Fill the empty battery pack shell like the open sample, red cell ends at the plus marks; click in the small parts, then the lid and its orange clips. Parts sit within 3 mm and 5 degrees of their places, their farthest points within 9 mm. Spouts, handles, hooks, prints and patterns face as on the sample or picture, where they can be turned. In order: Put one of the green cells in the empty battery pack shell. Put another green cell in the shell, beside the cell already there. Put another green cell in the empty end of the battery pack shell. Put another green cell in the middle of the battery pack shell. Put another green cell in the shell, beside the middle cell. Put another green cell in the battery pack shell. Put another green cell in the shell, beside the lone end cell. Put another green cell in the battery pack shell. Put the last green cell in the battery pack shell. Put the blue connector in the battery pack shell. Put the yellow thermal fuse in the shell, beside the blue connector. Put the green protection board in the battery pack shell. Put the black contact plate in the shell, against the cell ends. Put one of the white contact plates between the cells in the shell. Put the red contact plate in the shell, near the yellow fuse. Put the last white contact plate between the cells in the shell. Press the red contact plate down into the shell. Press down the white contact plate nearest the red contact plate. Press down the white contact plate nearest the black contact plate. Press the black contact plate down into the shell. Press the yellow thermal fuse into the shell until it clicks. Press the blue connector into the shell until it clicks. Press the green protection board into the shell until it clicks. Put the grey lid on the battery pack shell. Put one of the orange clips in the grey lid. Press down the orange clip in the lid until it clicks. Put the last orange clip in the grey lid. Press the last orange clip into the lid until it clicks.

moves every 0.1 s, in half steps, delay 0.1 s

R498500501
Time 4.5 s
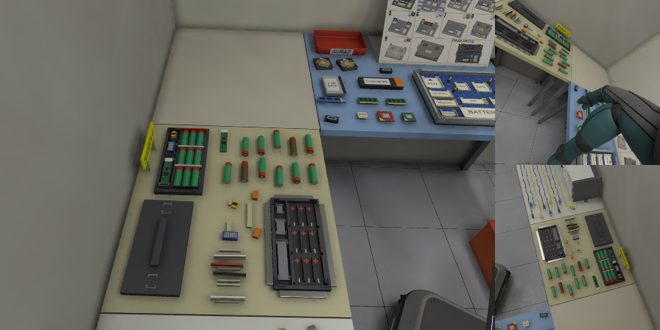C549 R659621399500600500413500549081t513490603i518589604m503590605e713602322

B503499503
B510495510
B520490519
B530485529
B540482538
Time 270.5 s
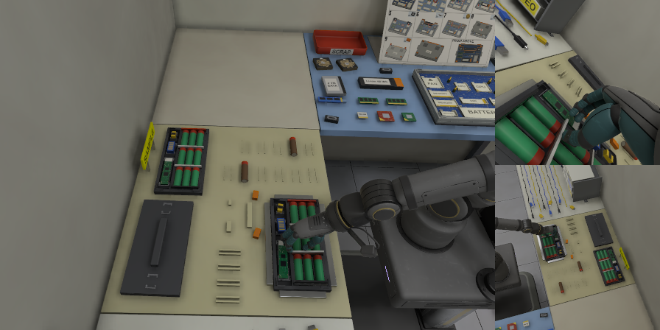C549 R536679344486599500401486500022t512522605i520557605m506556606e640604350

hold
Rt502501500
hold
hold
hold
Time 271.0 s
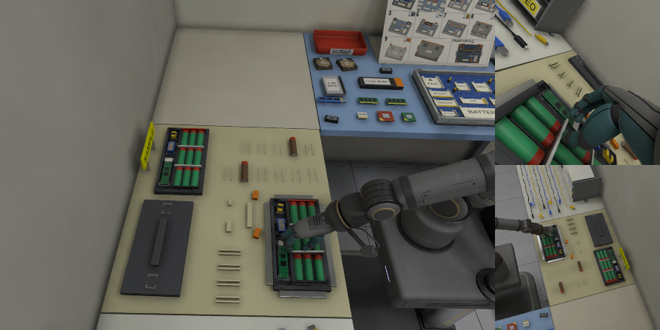C549 R536679344486599500401486500022t512522604i520557605m506556606e640604350

hold
hold
hold
R500498500t503501500
Rt503501501
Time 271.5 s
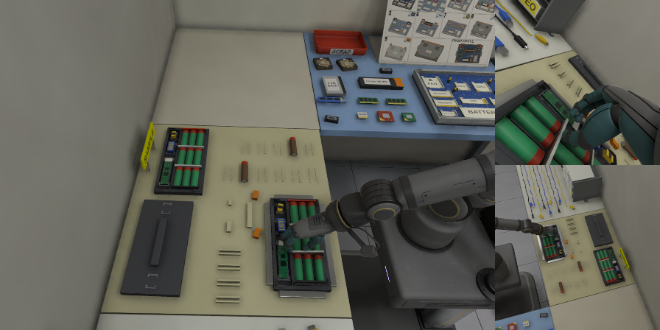C549 R536679344486599500401486500022t512522604i520557605m506556606e640604350

R499502498
R497508499
R498514501
R498518501t503500500
R500520500
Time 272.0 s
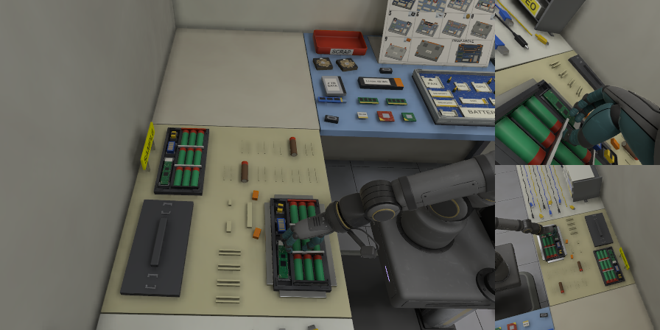C549 R536680344486599500401486500021t512523605i520557605m506556606e639604350

R500518500t503499500
Rt504498500
R500508500t505498500
hold
Rt505498500
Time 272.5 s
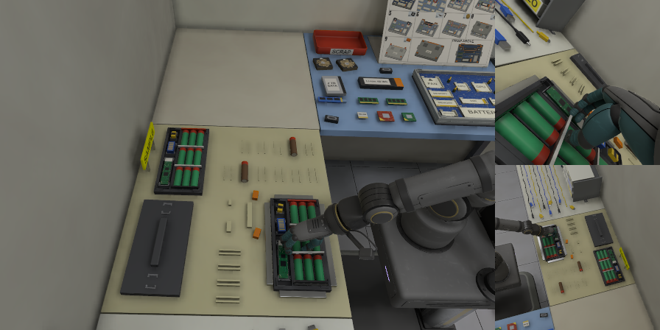C549 R536682344486599500401486500021t511523604i520557605m506556606e638604351

Rt506497500
Rt506497501
hold
Rt506497501
Rt507497501
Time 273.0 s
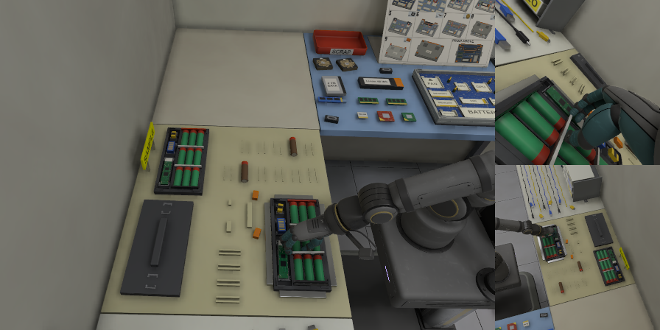C549 R536682344486599500401486500021t511523604i520557605m506556606e638604351

hold
Rt507496501
hold
Rt507496501
hold
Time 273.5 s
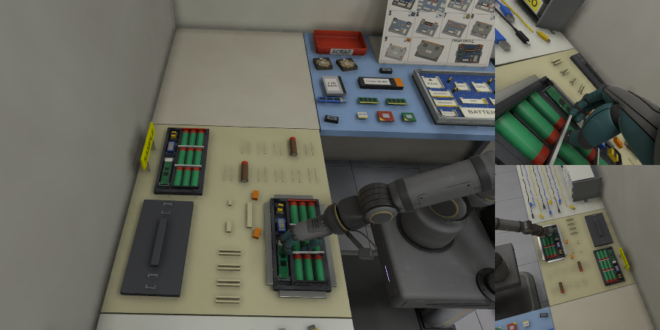C549 R536682344486599500401486500021t512523604i520557605m506556606e638603351

Rt508496501
hold
hold
R499502503
R499496503
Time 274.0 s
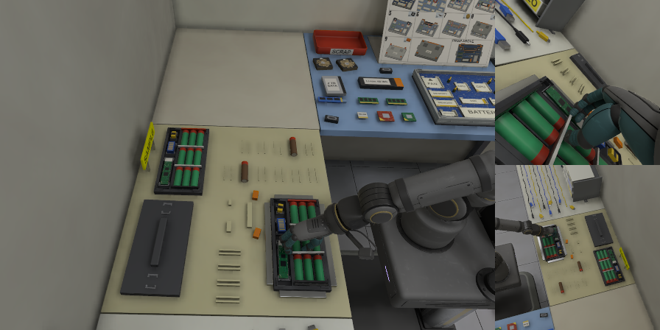C549 R536682344486599500401486500022t512523604i520557605m506556606e638603351

R499488503
R499480498
R497474497t506497500
R491476490t505498500
R479482482t504500500
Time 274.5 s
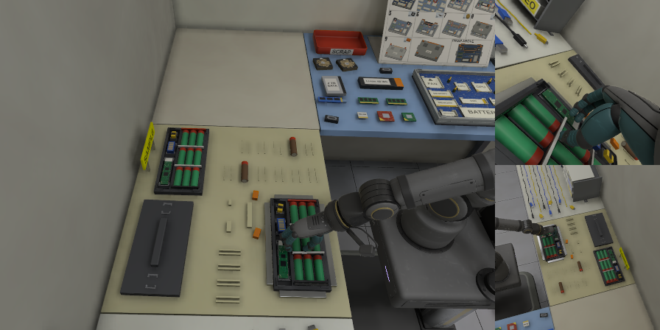C549 R536679344486599500401486500025t515519605i520557605m506556606e639604351

R474494477t503501500
R475506481t497503500
R484512489t495503499
Rt495503499
hold
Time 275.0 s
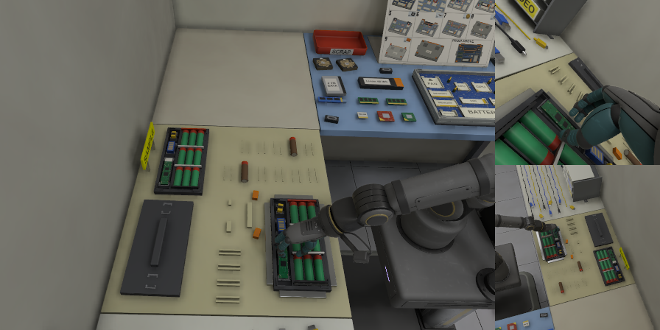C549 R532679341486599500401486500023t515521605i520557605m506556606e636604348

hold
hold
hold
hold
hold
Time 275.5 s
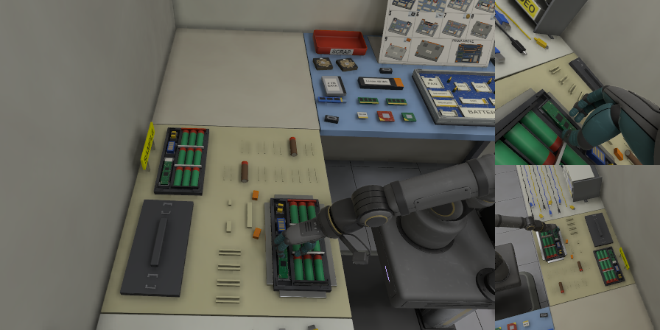C549 R532679340486599500401486500022t513522604i520557605m506556606e635604348

hold
hold
hold
hold
hold
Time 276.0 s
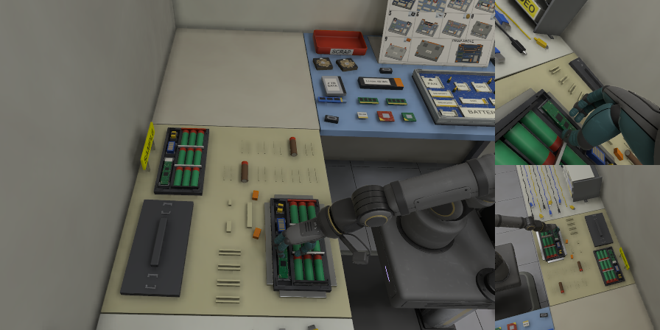C549 R532679340486599500401486500022t513522604i520557605m506556606e635604348

hold
R501502504
R502504506
R501504508
R501502508
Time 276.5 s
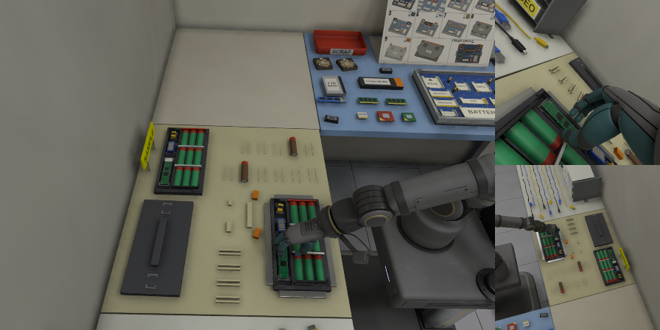C549 R532680341486599500401486500022t513522604i520557605m506556606e635604349

R499502509
R499500509
R499500509t498499501
Rt497499501
Rt496499500
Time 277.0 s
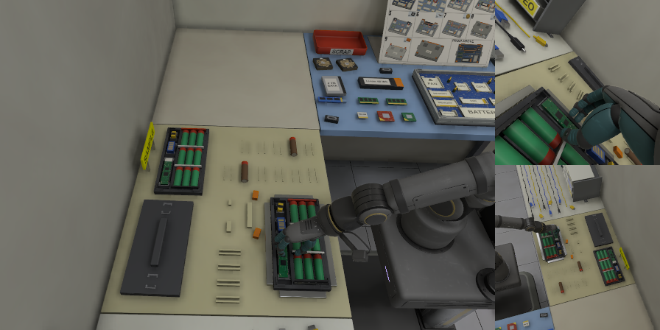C549 R532680342486599500401486500022t516523605i520557605m506556606e635604349

Rt495499500
Rt494498500
Rt493498500
hold
Rt492498500
R499500503
R499500498t491498499
R503496497
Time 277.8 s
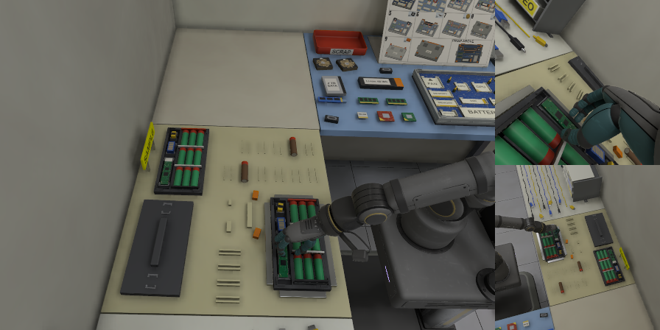C549 R532680342486599500401486500022t514522605i520557605m506556606e635604349

R509488501
R519482506
R527484512t499499500
R528490514t503500501
Rt505501501
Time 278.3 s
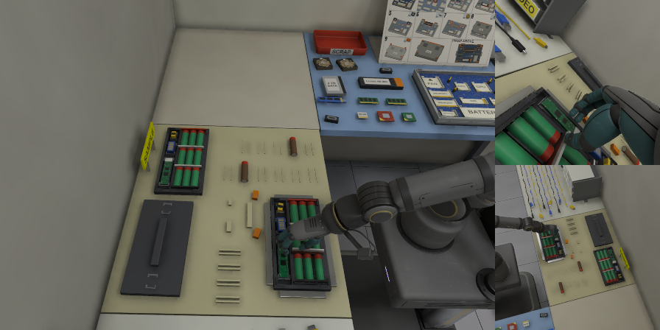C549 R534678342486599500401486500023t507521604i520557605m506556606e639604350

hold
Rt503501500
hold
hold
R496506508
R496512512
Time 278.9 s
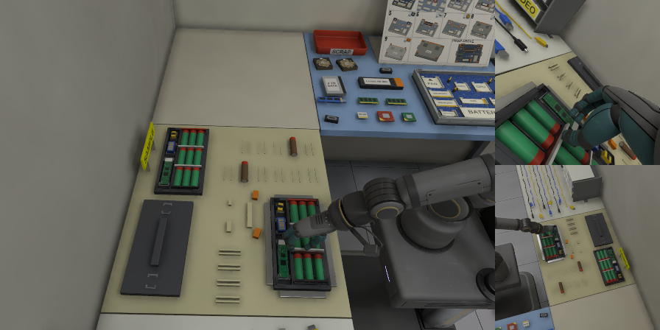C549 R537677343486599500401486500022t512522605i520557605m506556606e641604350

R496518512
R497518505
hold
hold
R499508503
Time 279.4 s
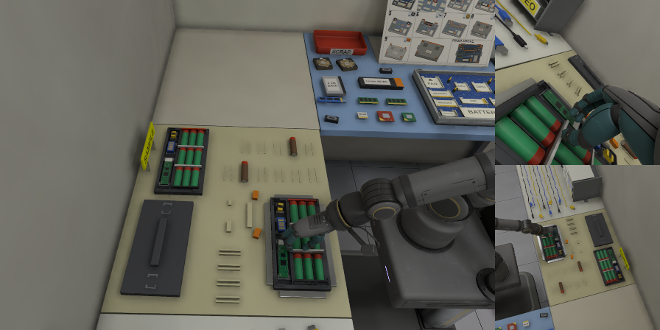C549 R536679344486599500401486500021t513523604i520557605m506556606e640604351

hold
hold
R499512503t499498500
R499516503t498498501
R499520503
R499520503t498497501
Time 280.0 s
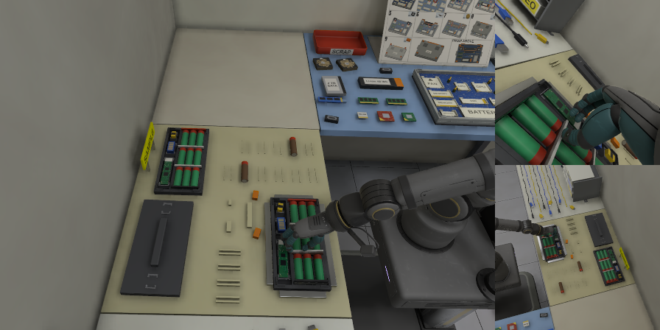C549 R536680344486599500401486500021t514523604i520557605m506556606e639604351

R499518503
hold
hold
Rt497497500
R499516503501500502500
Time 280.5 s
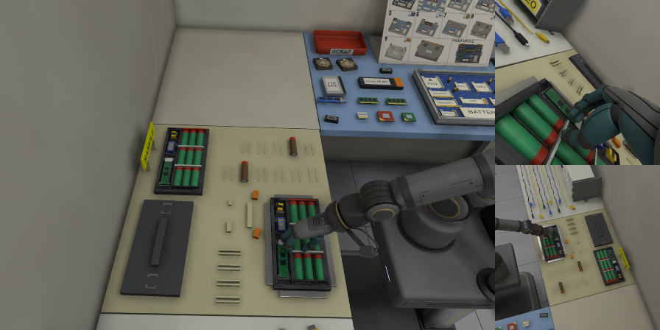C549 R536681344486599500401486500022t513522604i520557605m506556606e638603351

Rt497497501
hold
hold
hold
hold
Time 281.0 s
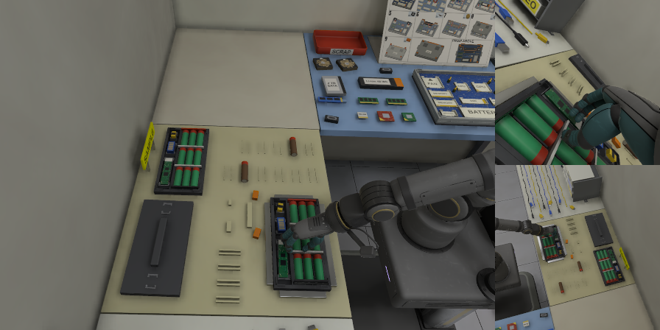C549 R536681344486599500401486500022t513522604i520557605m506556606e638603351

hold
hold
hold
Rt497497501
hold
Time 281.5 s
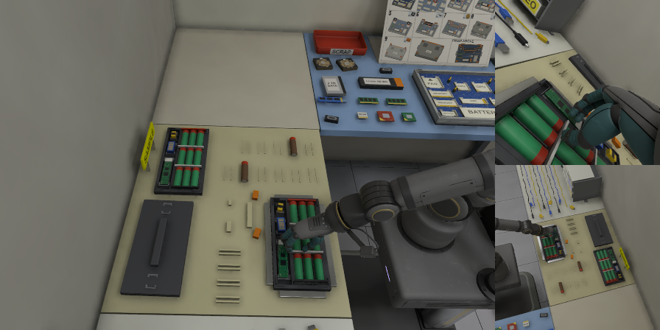C549 R536681344486599500401486500022t513522604i520557605m506556606e638603351

Re492494513
hold
Re489490525
R499514503
R501504502
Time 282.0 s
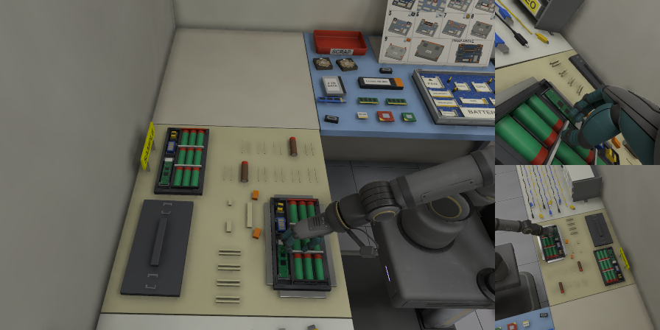C549 R536681344486599500401486500022t513522605i520557605m506556606e638603353

R500492500
R499480492t497497500
R499472473e515504495
R498476437t501501499e509508476
R498488412t502502499e502512461
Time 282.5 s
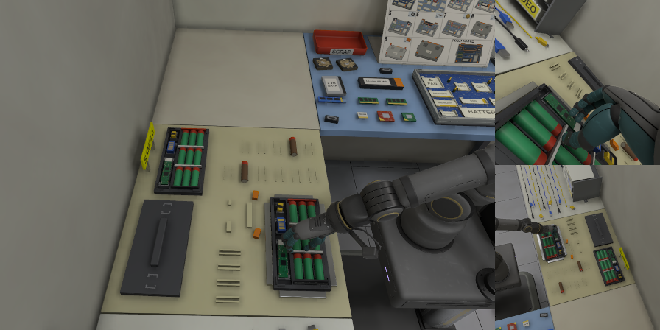C549 R536677340486599500401486500024t510520605i520557605m506556606e640603354

R498498410t503502500e498514454
R498504429e496514461
R500512460t501501500e494510475
R499518484
R499522496
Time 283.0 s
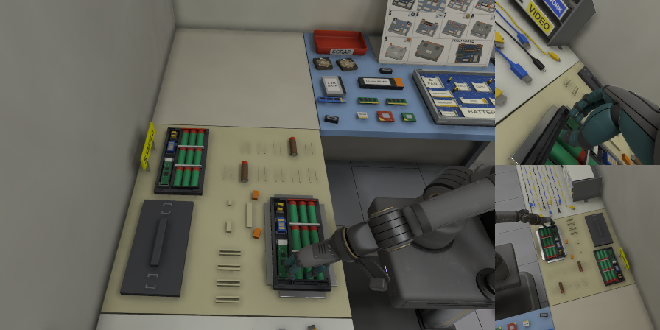C549 R536678327486599500401486500022t513522604i520557605m506556606e639605347

R498524501
R500526500
R499524503
R499520503t500498501
hold
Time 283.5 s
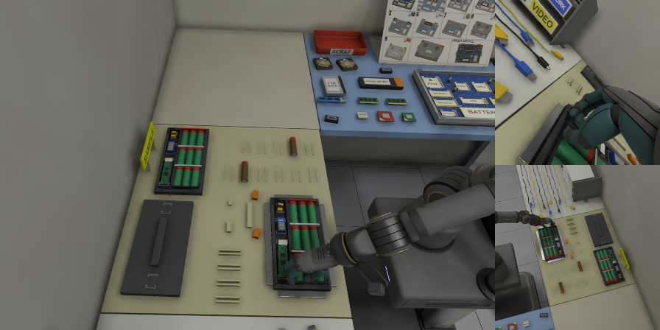C549 R536681327485599500401485500019t513525603i520557605m506556606e638605346

Rt500495502
Rt500493502
Rt499491502
Rt498489502
Rt498488502
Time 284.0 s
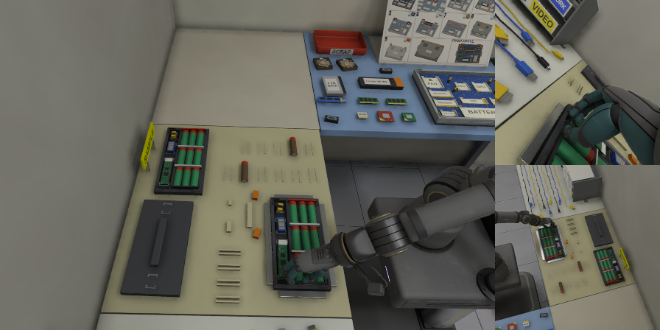C549 R536681326485599500401485500016t514528603i520557605m506556606e637605346

Rt498487502
Rt497486503
Rt497485503
Rt497484503
Rt497483502
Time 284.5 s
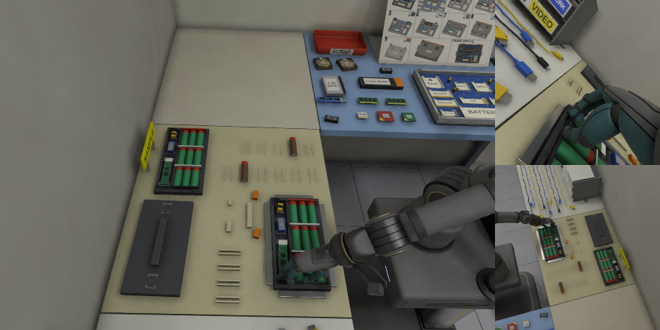C549 R536681326485599499401485500017t514527604i520557605m506556606e637605346

Rt496482502
R501510504t498492502i500498501m500498500
R504502505t499499500i500499500m499497499
R502492508t499504499i500497499m499495498
R500482513t499497501i500499500m500499500
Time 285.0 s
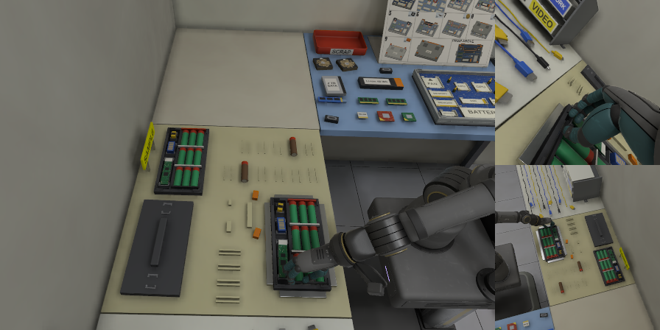C549 R536681327486599500401486500015t514528603i520555605m505554605e638605346

R495474529499500498500t499496501
R490480558501500496500
R484488592499500492500m500501500
R479496621501498489500
R474498639500498487500
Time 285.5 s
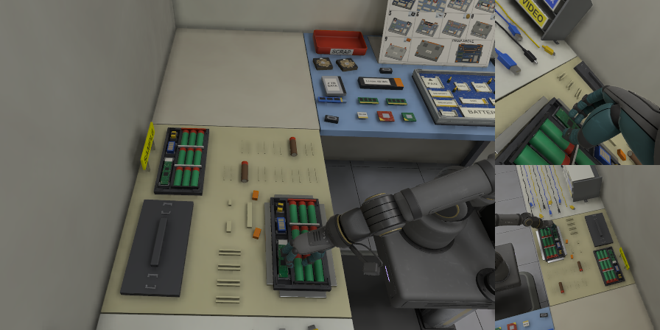C549 R534677339489599500401489500018t513524604i520555606m505554605e636602355

R473502650500498487500
R475504649500500487500
R478504638500500487500
R480506618501500489500
R486512585502500493500
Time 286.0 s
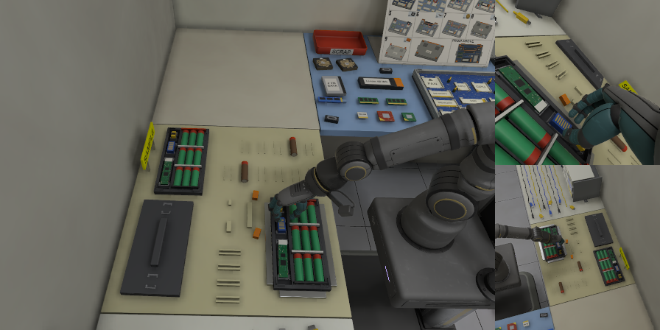C549 R530678367498600499400498499018t513524604i520555606m505554605e628599368

R492520551
R497522524
R499520511
R499518503
R498516501
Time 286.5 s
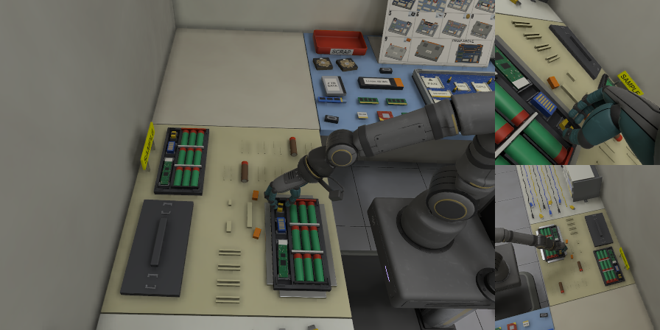C549 R529681374499600500400499499018t513524604i520555606m505554605e625599370

R502512499
R504506501
R506502500
R504500501
R503500501
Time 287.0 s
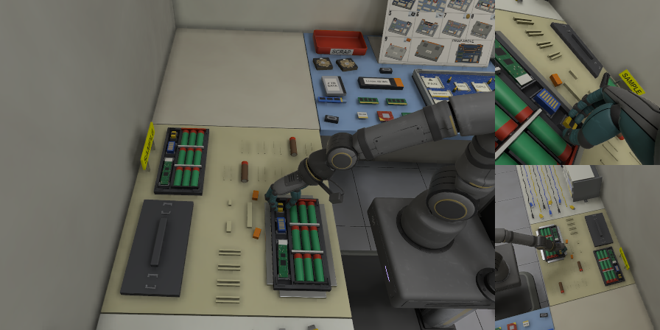C549 R530683374499600500400499499018t513524604i520555606m505555605e624599371

hold
R498500501
R494498502i500499499
R494494500
R494488502
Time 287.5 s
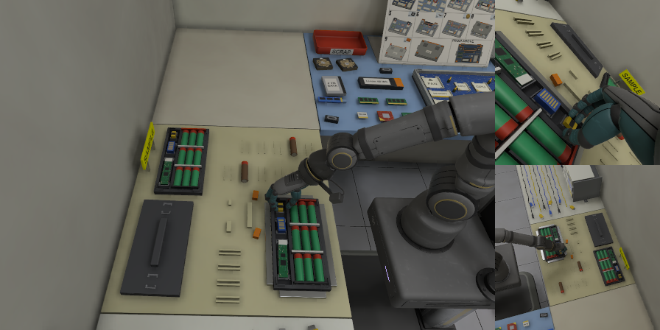C549 R529683374499600500400499499018t513524604i520554605m505555605e624599371

R496482501
R494478502
R486482502501500502500
R478486505500502506500
R473492507501502508500
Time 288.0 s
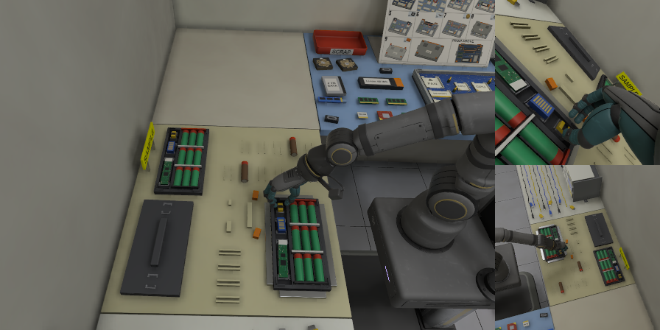C549 R527679374498600500400498499018t513524604i520554605m505555605e624599371

R475492506499502509500
hold
R490498503
R496500501
hold
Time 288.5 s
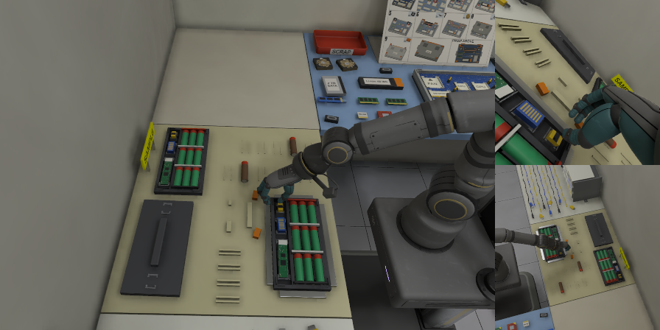C549 R524678375495600500400495500018t513524604i520554605m505555605e623599371

hold
hold
hold
hold
hold
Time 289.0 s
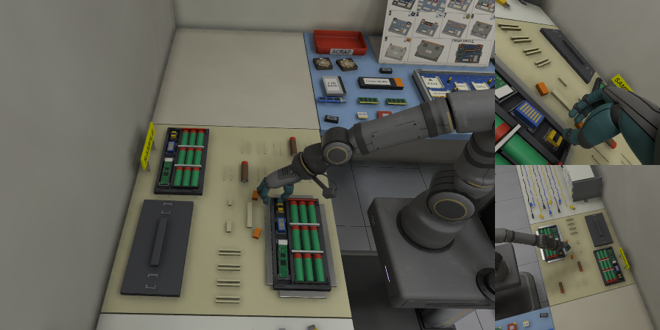C549 R524679375494600500400494500018t513524604i520554605m505555605e623599371

hold
hold
R500508500
R503516501502500499500
R504524501
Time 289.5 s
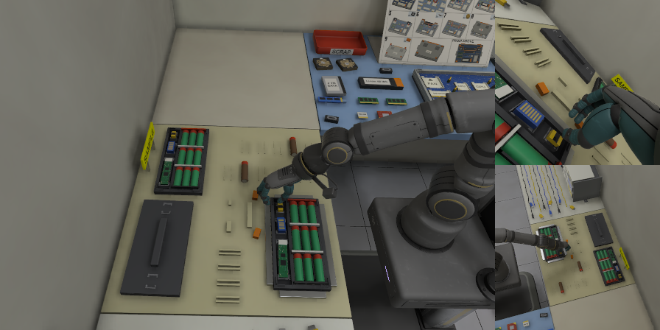C549 R524680375494600500400494500018t513524604i520554605m505555605e622599372

R504526501
R504526501
R504524499
R502524499
R500524500i500500501
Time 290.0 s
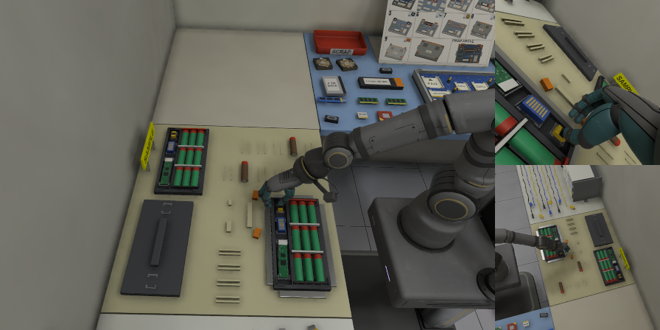C549 R525682375494600501400494500016t512526603i520554605m505555605e622599372

hold
Rt500497502
Rt500496502
hold
Rt500495502
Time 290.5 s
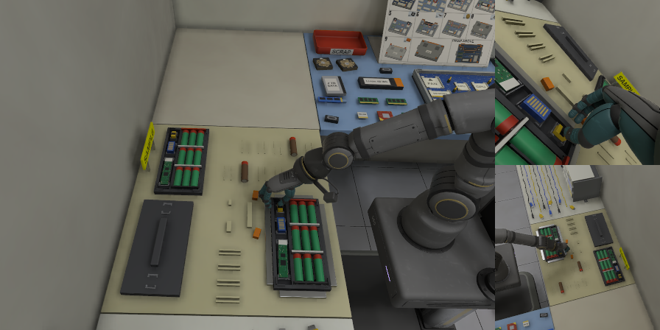C549 R525682375495600501400495500015t513527604i520554606m505555605e622599372

hold
Rt500494502
hold
Rt500493502
hold
